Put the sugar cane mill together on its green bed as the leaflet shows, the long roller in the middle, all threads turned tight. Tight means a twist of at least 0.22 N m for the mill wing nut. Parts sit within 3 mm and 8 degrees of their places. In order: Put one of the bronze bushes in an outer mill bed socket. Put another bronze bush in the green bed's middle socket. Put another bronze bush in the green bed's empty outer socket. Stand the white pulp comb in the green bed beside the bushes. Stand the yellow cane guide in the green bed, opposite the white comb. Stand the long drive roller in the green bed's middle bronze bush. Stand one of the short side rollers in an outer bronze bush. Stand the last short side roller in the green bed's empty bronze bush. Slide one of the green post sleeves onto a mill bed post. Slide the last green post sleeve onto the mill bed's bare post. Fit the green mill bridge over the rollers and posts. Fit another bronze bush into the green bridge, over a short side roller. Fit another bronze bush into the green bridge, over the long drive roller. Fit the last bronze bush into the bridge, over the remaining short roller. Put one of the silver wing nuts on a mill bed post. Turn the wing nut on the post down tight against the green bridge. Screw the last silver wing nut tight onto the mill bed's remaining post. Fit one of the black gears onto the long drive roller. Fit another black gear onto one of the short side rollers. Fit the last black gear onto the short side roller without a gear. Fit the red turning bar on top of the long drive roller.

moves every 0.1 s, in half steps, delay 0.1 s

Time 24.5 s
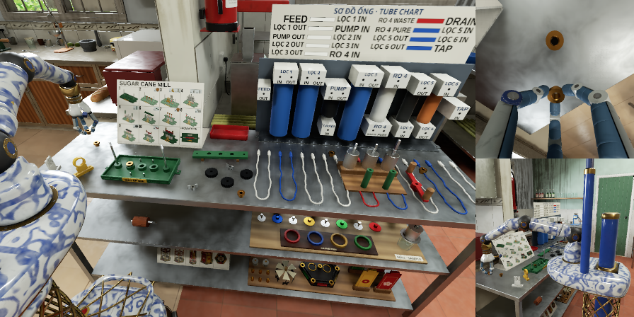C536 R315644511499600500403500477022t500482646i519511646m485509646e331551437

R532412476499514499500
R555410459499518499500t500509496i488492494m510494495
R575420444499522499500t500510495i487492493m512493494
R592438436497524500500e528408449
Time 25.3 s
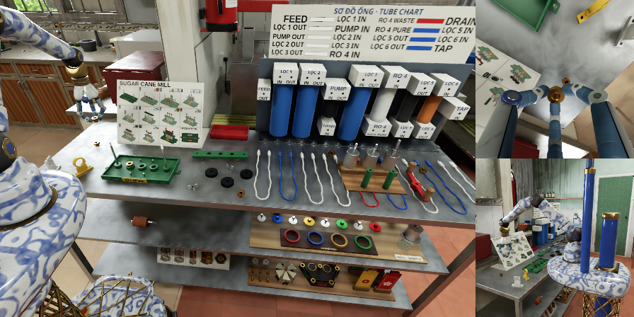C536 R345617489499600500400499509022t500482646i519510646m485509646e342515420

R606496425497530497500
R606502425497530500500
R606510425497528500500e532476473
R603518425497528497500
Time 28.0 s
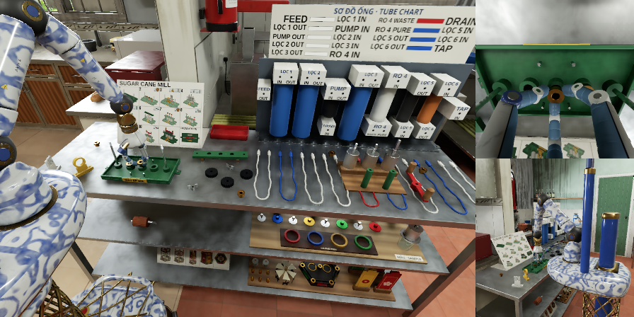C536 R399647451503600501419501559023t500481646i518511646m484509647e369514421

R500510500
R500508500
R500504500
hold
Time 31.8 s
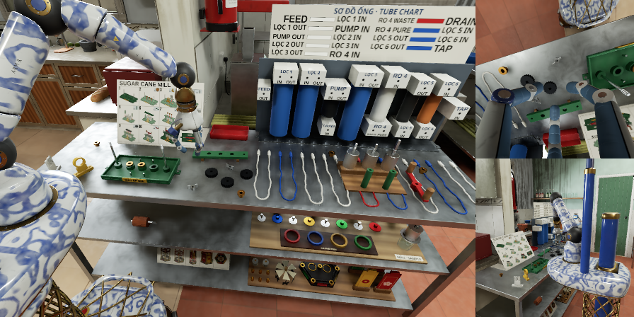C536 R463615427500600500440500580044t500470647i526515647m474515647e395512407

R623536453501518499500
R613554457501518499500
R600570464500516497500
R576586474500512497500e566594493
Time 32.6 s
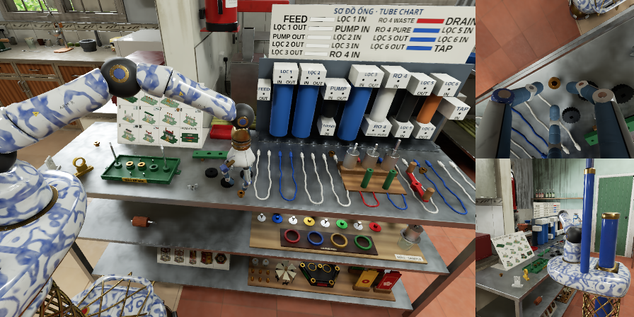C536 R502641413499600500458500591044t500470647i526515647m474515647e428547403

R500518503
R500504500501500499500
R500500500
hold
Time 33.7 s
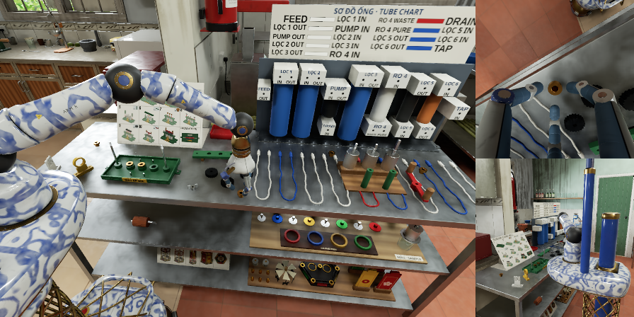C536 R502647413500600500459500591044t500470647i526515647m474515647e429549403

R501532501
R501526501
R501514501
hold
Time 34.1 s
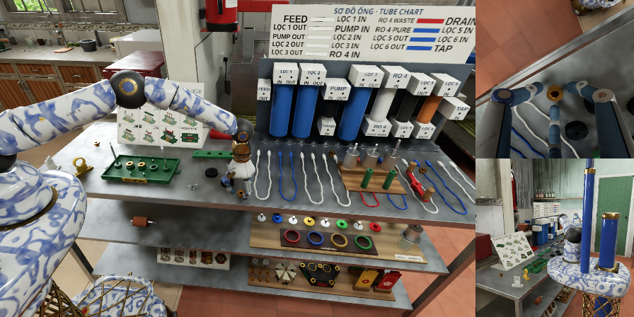C536 R502652414500600500459500591044t500470647i526515647m474515647e430553403

R500502500
Rt500503500i497498500m503498500
Rt500505500i495497500m505497500
Rt500505500
Rt500505500i495497500m505497500
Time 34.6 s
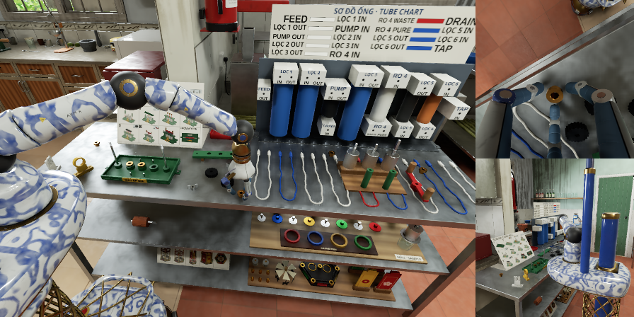C536 R502653414500600500459500591039t500473647i523514647m476513647e430554403

Rt500505500i495497500m505497500
Rt500505500i495497500m505497500
Rt500505500i495497500m505497500
Rt500500499i499499500m505497500
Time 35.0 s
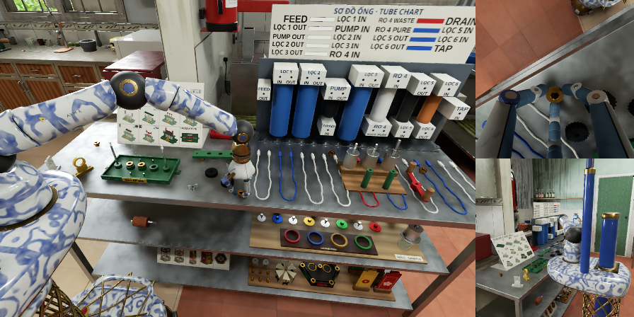C536 R502653414500600500459500591026t500479647i518511647m482510647e430554403

Rt500503499i495497498m504498498
Rt500508497i490494495m509495495
R499498499t500509496i488493493m510495494
R499490499i489494494
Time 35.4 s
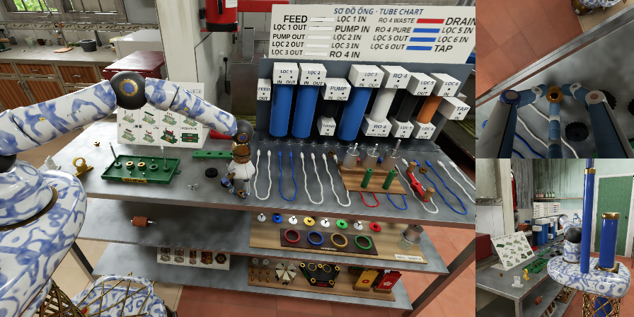C536 R502653414500600500459500591024t500480647i517510647m484509647e430554403

R500480500
R500476500t500508497
R500478500m509494495
R500486500
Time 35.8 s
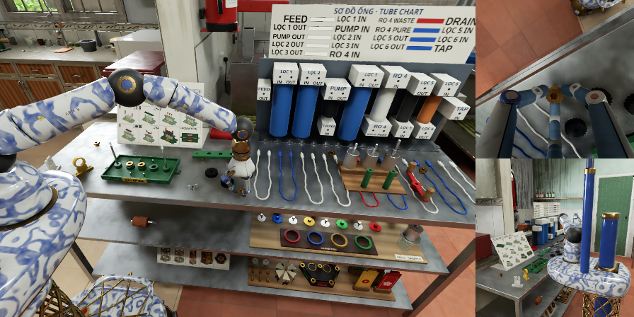C536 R502649414500600500459500591023t500480646i517510647m484509646e429551403

hold
hold
R499496501
R499490501
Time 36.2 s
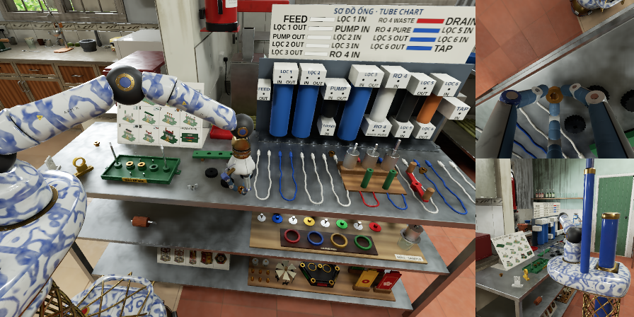C536 R502648414500600500459500591023t500480646i517510647m484509646e429550403

R499474501500498500500
R497456500
R490432504500494500500e480458506
R479412510500492500500
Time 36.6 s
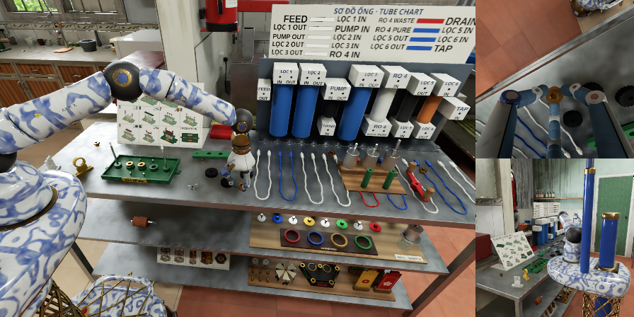C536 R502642414500600500458500591023t500480646i517510647m484509646e428547403

R458402517500490500500
R438402523499486501500t500510496i488493494m511494495
R418414531499484501500t500511495i486492493m512493494
R401430540499482501500m513492493
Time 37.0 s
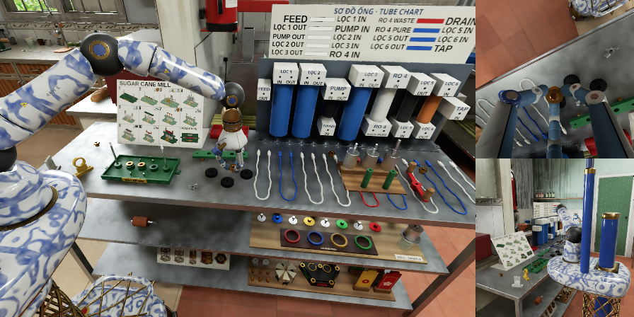C536 R493622417501600500451500587023t500480646i517510647m484509646e418530405

R391448544499482501500e412428512
R386466547499482501500e412438509
R381482549500480503500e418448503
R381490549500480503500
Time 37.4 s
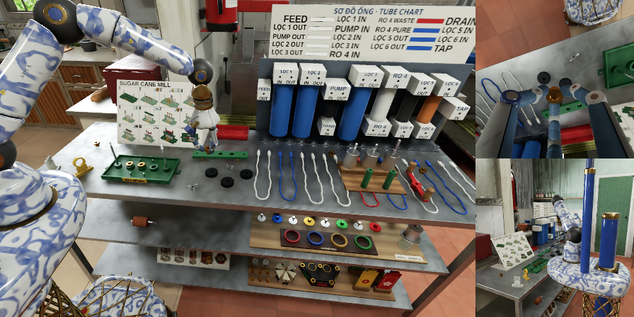C536 R470611426501600500440501580022t500480646i516510647m484509646e398513406

R381496549499482501500
R380500550499482501500
R380508550499482501500
R381516549499482501500
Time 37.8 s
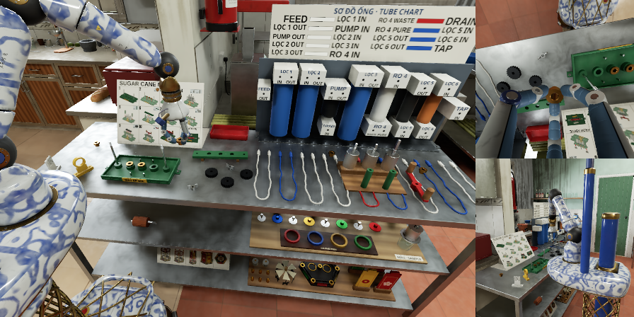C536 R444610437501600501429500570022t500481646i516510647m484509646e382504404

R386530547499484501500t500509497i488492494m511494495
R396546543499488501500t500508497i490493495m510494496
R418570534500490503500t500509496i488492494m511494495e476518535
R444590523500492503500t500511495i487492493m512493493
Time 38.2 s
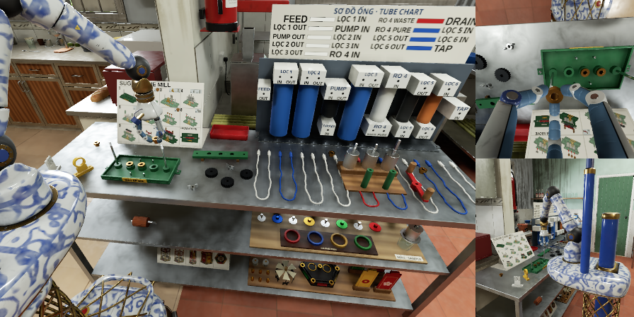C536 R419616446501600500421501562023t500480647i517509647m484509646e372502405

R470596513i486492493m513492493
R490592504
R500574497
R503554497
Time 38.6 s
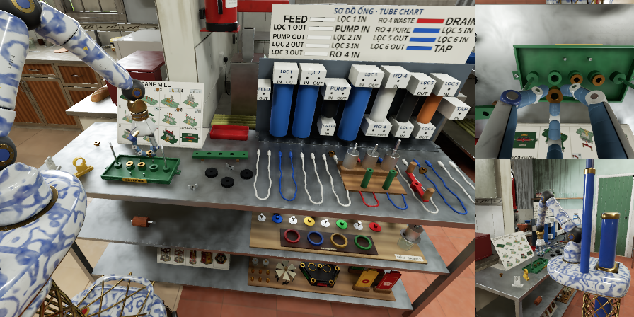C536 R411637450500600499419501559022t500480646i517509647m484509646e373511416

R501530499
R500512500
R500504500t500509496i488493494m510493495
Rt500508497i490494495m508495496
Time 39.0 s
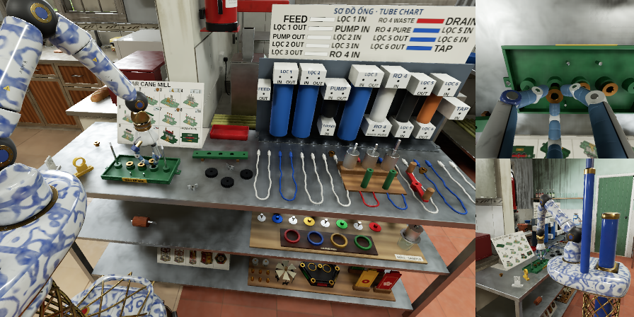C536 R411644450500600499419501559022t500480646i517509647m484509646e376515420

hold
hold
hold
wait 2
R499504499
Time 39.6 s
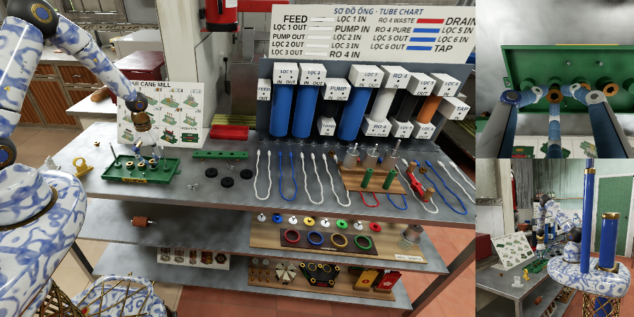C536 R411645450500600500419500559023t500480647i517509647m484509646e376515420

R499508499500500497500
R500510500
R500512500
R500510500
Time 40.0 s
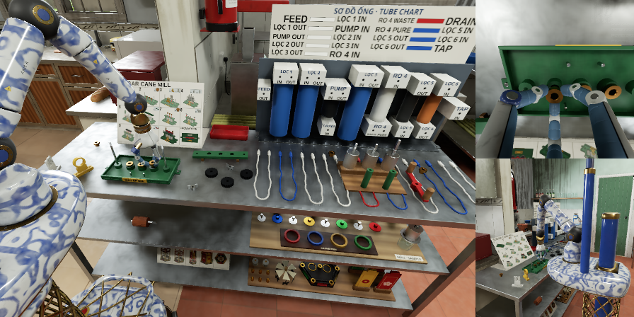C536 R411647449501600499419501559023t500480647i517509647m484509646e376516421

R500508500
R500506500
R500506500
R500504500
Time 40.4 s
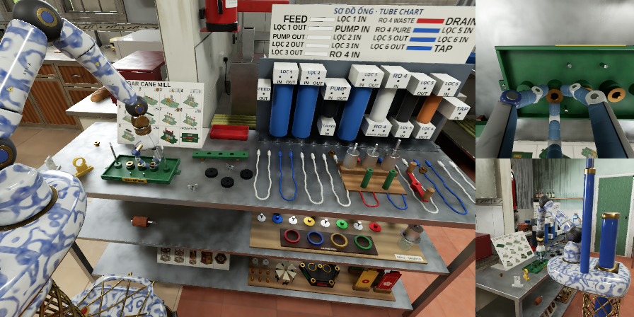C536 R411648449501600499419501559023t500480647i517509647m484509646e377517422

R500504500
hold
Rt500509496m509494495
Rt500510496i489493495m510493495
Ri488493494m511493494
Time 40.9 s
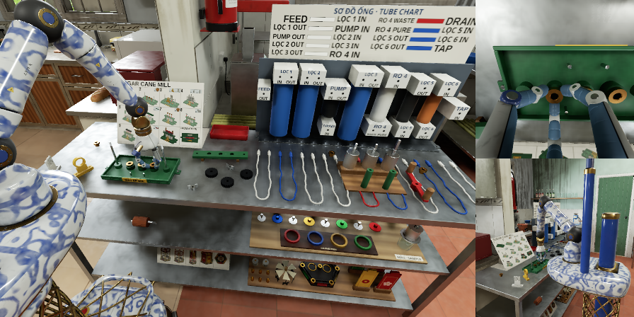C536 R411649449501600499419501559023t500480647i516509646m484509646e378517422

R500502500t500508497i491494496m509495496
Rt500503499i497498499m503498499
Rt500499500i501500500m499500500
Rt500499500i501501500m499501500
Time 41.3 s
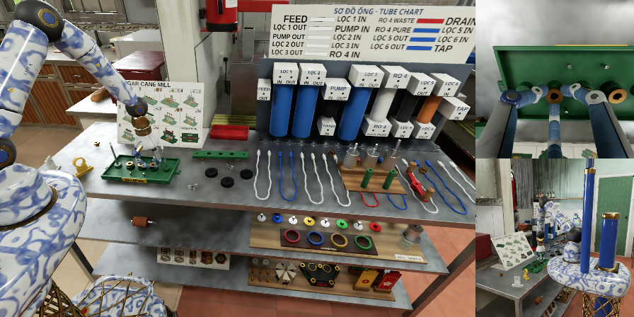C536 R411649449501600500419501559023t500480647i516509646m483509646e378517422

Rt500498500i502501500m499501500
Rt500498500i502501500m498501500
Rt500495499i505503500m495503499
Rt500496499i506503500m495504499
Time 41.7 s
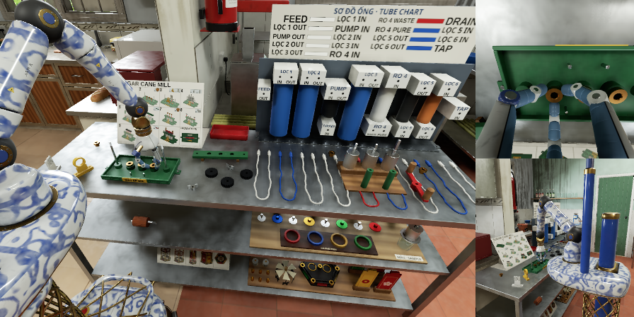C536 R411649449501600500419501559028t500477647i518510646m482510647e378518422

Rt500498500i504502500m496503500
hold
hold
hold
R500496500
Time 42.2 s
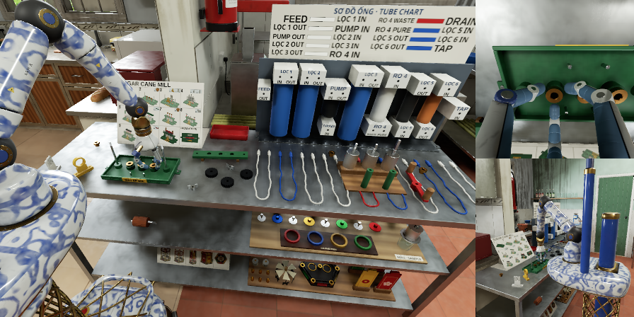C536 R411649449501600500419501559037t500474647i523513646m477513646e378518422

R500490500
R500476500
R497458500500498500500i499500500m501500500e479476485
R490438499500494500500e466464472
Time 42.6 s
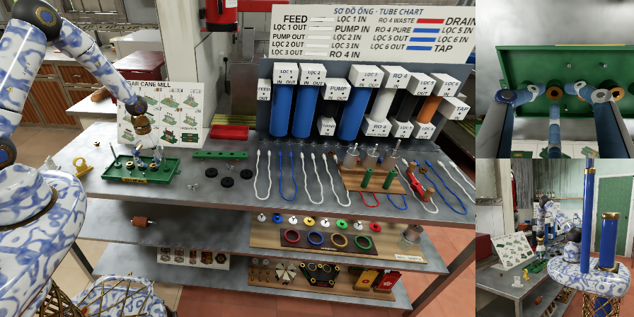C536 R411647450501600500419501559037t500474647i523513646m477513646e377516421

R480420500500490500500
R455412500500484500500
R428412499499480501500
R404426498497478500500
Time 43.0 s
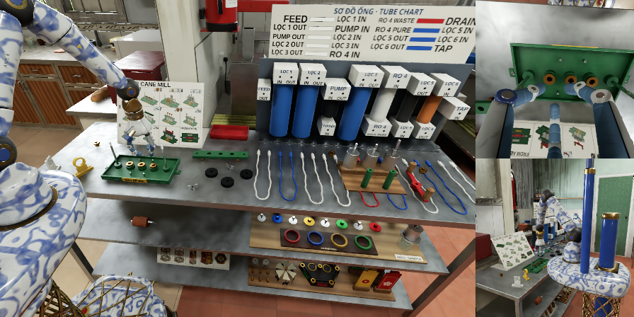C536 R406631449502600501415501552036t500474647i522513646m477513646e368506411

R388446496497474500500
R377464496499472501500
R374474496499470501500
R374486496499470501500
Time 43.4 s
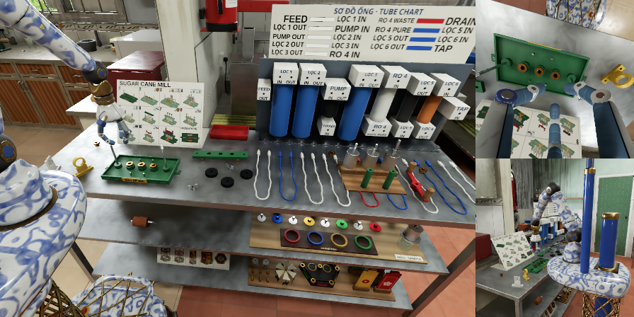C536 R382618448502600500406501535036t500474647i522513646m477513646e357497397

R371494496499468501500
R371498496500468503500e463496486
R371500496499470504500e460500492
R371504496497470503500
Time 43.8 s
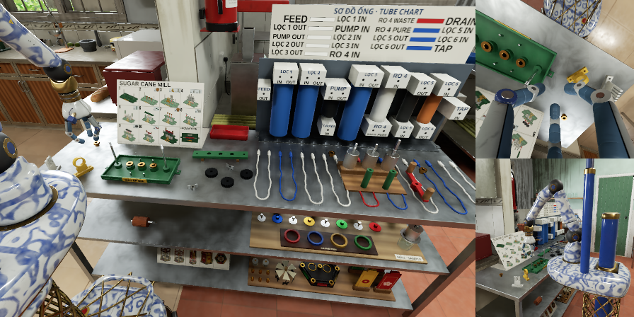C536 R355616447502600500401502513036t500474647i522513646m477513646e350494391

R374510496499472501500
R374518496500474503500
R377528496500476503500
R397546496500480503500
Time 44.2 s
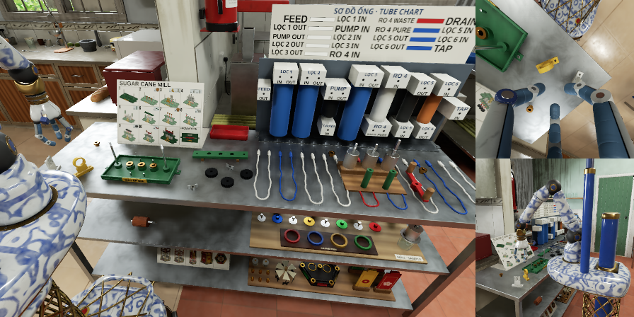C536 R327618446501600500400501491036t500474647i522513646m478513646e340497392

R421558498500484503500
R452556500501490501500
R477548500501494501500
R494530500
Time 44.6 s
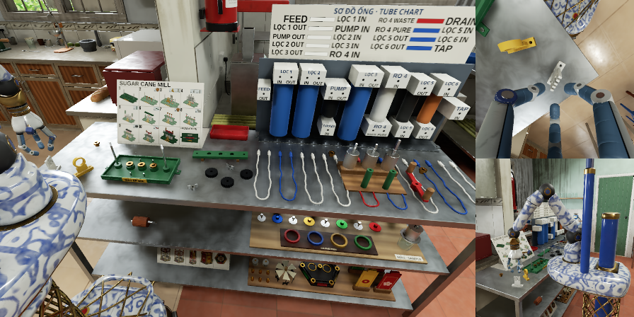C536 R309629445501600500402501479036t500474647i522513646m478513646e330503399

R500514500
hold
hold
R501500501
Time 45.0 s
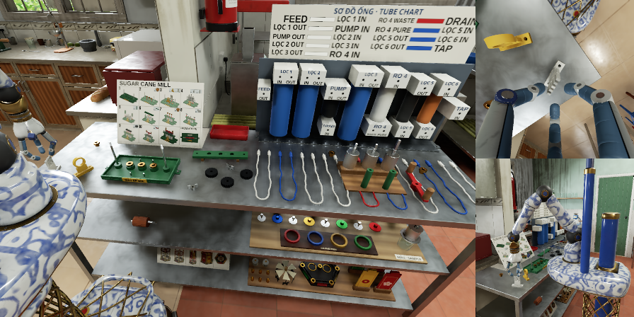C536 R308633445501600500402501478036t500474647i522513646m478513646e328505401

hold
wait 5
R501506499
R500514497
R500534497500500503500
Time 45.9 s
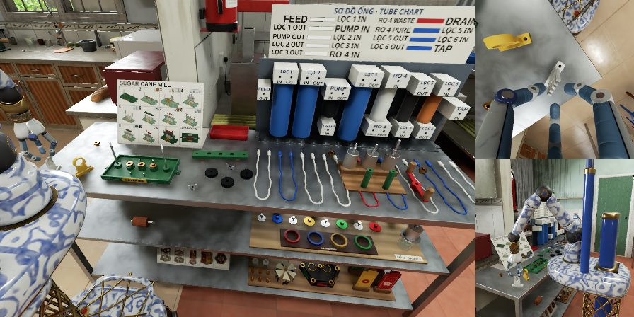C536 R309634445501600500402501478036t500474647i522513646m478513646e328506402

R501554496
R501560499
R500554500
R500536500e486522517
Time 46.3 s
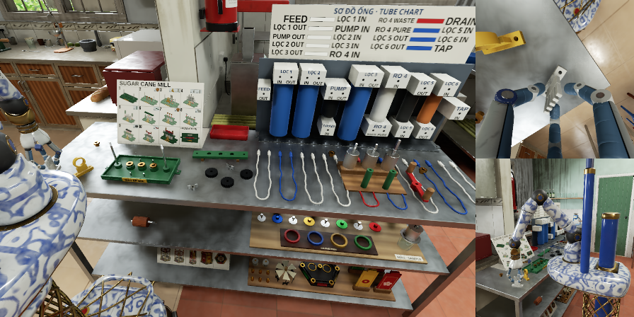C536 R309646445500600500402500478036t500474647i522513646m478513646e326511408

R501518499
hold
R500500500
hold
Rt500506500i496498500m504498500
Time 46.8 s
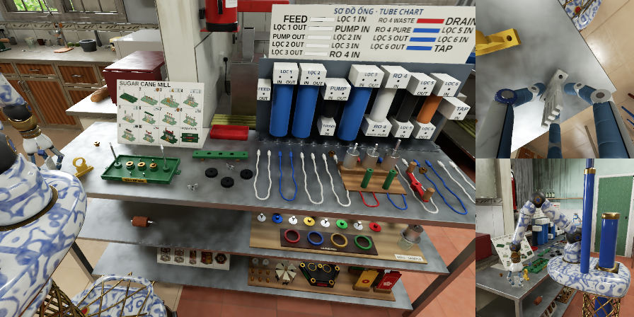C536 R309649444499600500402499478036t500474647i522513646m478513646e324514410

hold
Rt500506500i496498500m504498500
Rt500506500i496497500m504498500
Rt500506500i496497500m504498500
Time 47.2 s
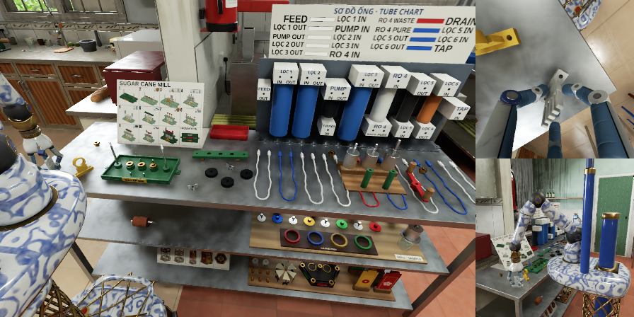C536 R309649444499600500402499478026t500480647i519511646m481511646e324514410

Rt500506500i496497500m504497500
Rt500506500i496498500m504497500
Rt500506500i496498500m504497500
Rt500501499i496498500m504497500
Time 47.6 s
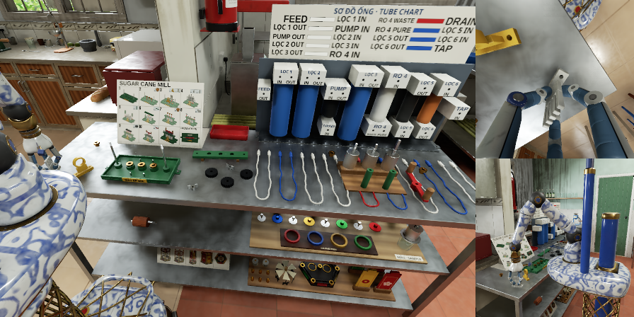C536 R309649444499600500402499478016t500487647i514508647m485509647e324514410

Ri500500499m505497500
Ri501500499m505496499
Rt500504499i497498499m502498499
Rt500508497i492495497m505496496
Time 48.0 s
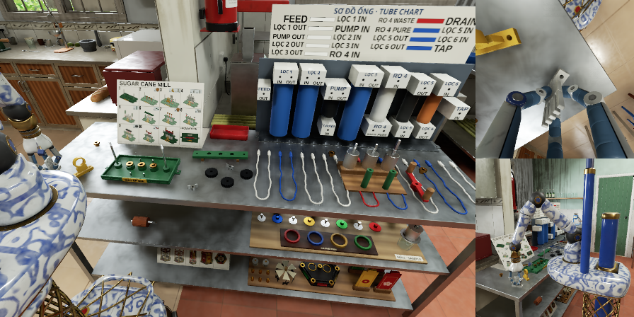C536 R309649444499600500402499478013t500486647i514509646m489507647e324514410

Rt500511495i488492494m509494494
R500494500t500512494i489492493m511492492
R500486500i492492495m509492494
R500478500i495493497m506492496
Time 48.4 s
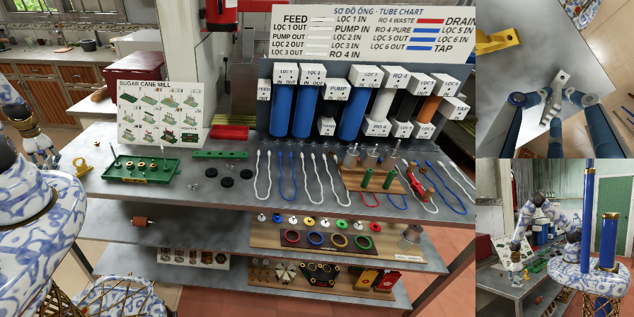C536 R309648444499600500402499478006t500488647i507507644m493507645e324514410

R500476500t500511495i496492497m505492496
R500482500
hold
Ri496492496m504491496
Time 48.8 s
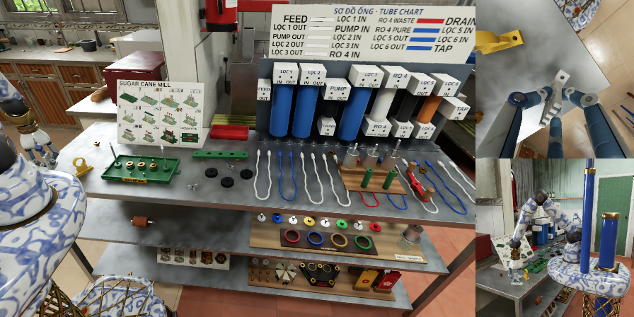C536 R308644444499600500402499478006t500487647i507507645m493506645e325511408

hold
hold
R501496499t500512494i497491496m503491496
R500490500500502500500
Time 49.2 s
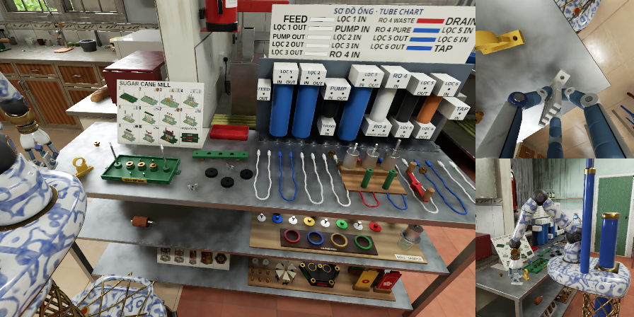C536 R309644444499600500402499478006t500487647i507506645m492506645e325511407

R501474501500506500500
R504458501500510500500
R510436501499518501500i498491497m502491497
R518418504499526501500
